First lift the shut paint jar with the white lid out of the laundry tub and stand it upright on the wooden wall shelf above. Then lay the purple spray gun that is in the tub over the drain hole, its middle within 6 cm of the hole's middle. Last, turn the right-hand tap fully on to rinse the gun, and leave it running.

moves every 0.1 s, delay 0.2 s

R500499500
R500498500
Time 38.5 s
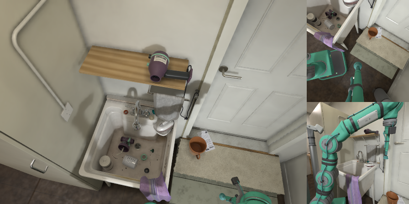C559 R588768273494598520587495550040e517742222

R500494499e500494500
R500488499e499487499
R499482499e499482499
R499478500e501481501
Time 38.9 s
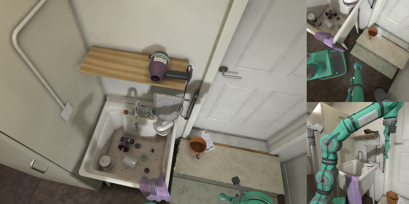C559 R588767273494598520587495550040e518741222

R500473500e504481502
R501474499e503480502
R500478499e500479500
R500480500e499479500
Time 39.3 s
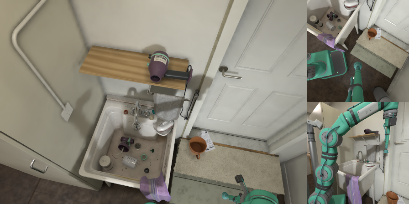C559 R588756273494598520587495550040e518733223

R500478500e501480500
R500478499e500480500
R500479499e499480500
R500479500e500480500
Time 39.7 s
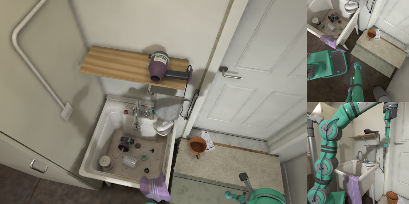C559 R588747273494598520587495550040e519724223

R500480500e499479500
R500479499e499479500
R499478499e500479500
R500479499e499479500
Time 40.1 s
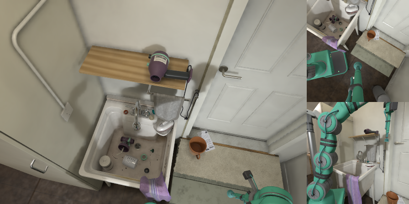C559 R588737273494598520587495550040e518713223

R500478500e500479500
R500478500e500479500
R500479500e499479500
R500481499e498479499
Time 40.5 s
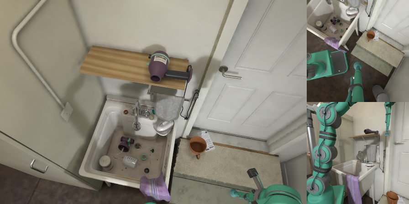C559 R588729273494598520587495550040e518706223

R500484499e496479498
R499489499e496484498
Re498493499
R500498500
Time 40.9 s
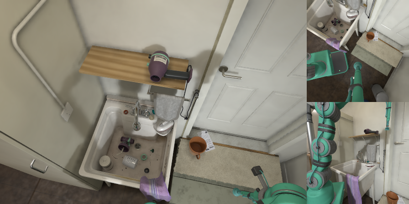C559 R588721273494598520587495550040e518696223

hold
hold
hold
R497501502500499500500
R494504504500498501500
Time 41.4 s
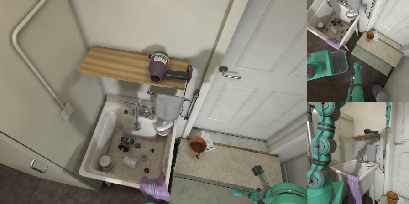C559 R588721273494598520587495550040e517695222

R490509508500496502500
R486514512501493502500
R479519518501491503500
R474524522501489504500
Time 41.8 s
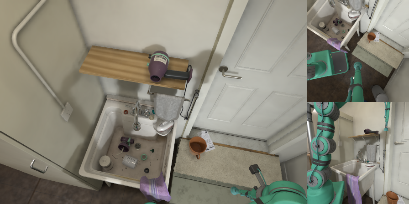C559 R585724276491598519584497554040e515694222

R471529526501488505500
R469530527501487505500
R468530527501486505500
R467530527502486506500
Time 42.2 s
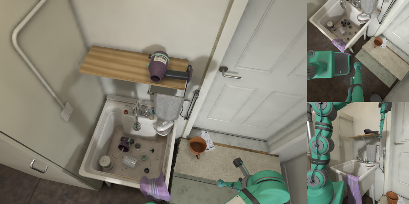C559 R573736286482597518574501568040e510693223

R466530527502487506500
R465529527502487506500
R464528526503487506500
R464528525503487506500
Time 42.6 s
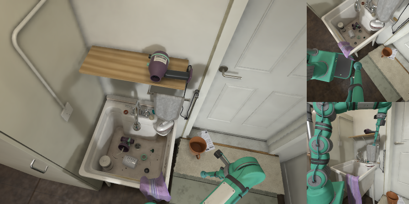C559 R560748297472595515560505580040e509693224

R463527524504487506500
R462527525504487506500
R461526524504488506500
R460525523505488506500
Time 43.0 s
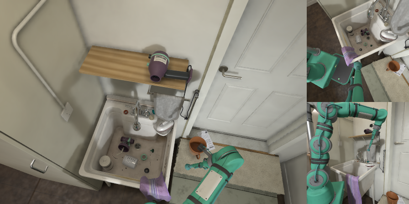C559 R544761308461592511541507591040e509694228

R459524522505488506500
R459523522505489506500
R458523521505489507500
R457523519506489507500
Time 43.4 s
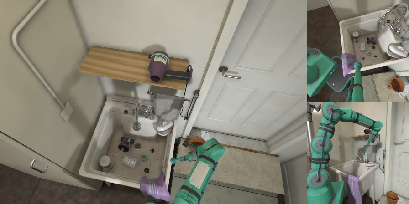C559 R524774320451587507521504598040e509696236

R457523519506489507500
R456521519506489507500
R455521518506490507500
R455520516507490507500
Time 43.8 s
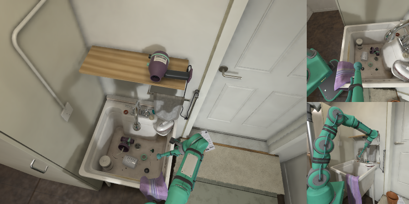C559 R507784329443582504505498600040e509698242

R455521515507490507500
R454520515508491507500
R453519514508491508500
R453519512508491508500
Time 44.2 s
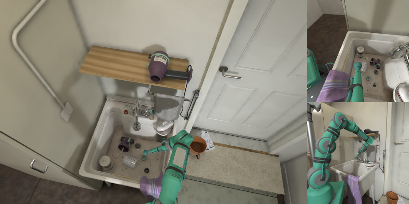C559 R487794336434575501489490599040e508701251

R453519512508491508500
R453519511508492508500
R454522510508492508500
R456525509509492509500
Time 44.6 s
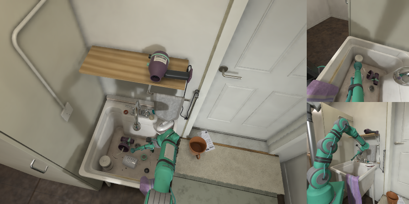C559 R465803343426568498476477594040e504706260

R459530508510492510500
R462535506510492511500
R466539505511492512500
R471542503511492512500
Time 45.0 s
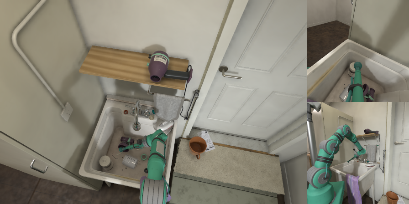C559 R445815347419558495468462587040e500714272

R477546501511493512500
R481548500511494513500
R485550498510494513500
R489550497510495512500
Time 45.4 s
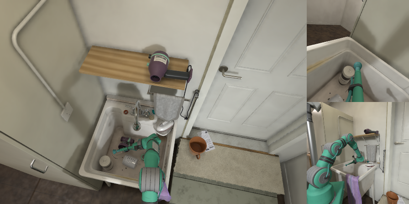C559 R431837349410542491466441573040e497737292

R492547497509496512500
R493543497508496511500
R495536497507497509500
R496527497506498506500
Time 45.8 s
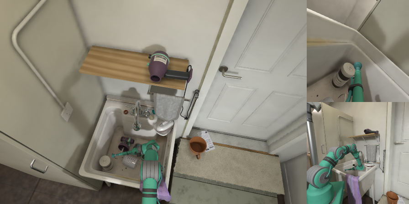C559 R426858348404526487472426562040e497763304

R498517497504499504500
R498510498502499503500
R500504499501500501500
hold
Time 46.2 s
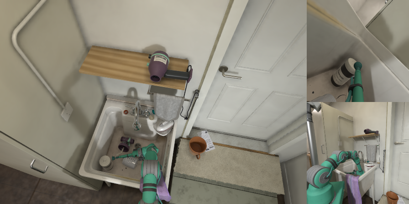C559 R424869347403518485477420555040e497774306

hold
hold
hold
hold
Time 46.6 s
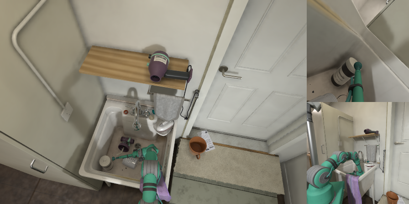C559 R424870347403517485477419555040e497776307

R500498499
hold
R500498499
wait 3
R500503499500500500460
